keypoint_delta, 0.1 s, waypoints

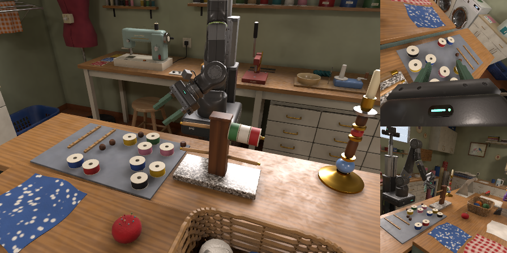R -96 386 793, -81 54 -23, -50 -43 75, 63. Base. Camera 570, 0 48 88, 100 0 0

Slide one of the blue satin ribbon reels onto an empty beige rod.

R432512477507494482521541506 B500500500
